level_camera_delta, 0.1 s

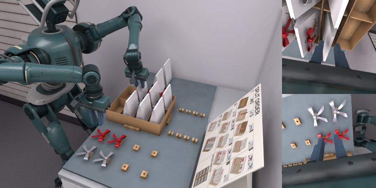R -167 590 688, 1 100 0, -92 1 40, 24. L 1 619 1016, 16 93 33, -92 1 39, 26. Base. Camera 778, 1 55 83, 100 -1 0

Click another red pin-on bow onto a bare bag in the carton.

R500500500 L499477501 B500500500
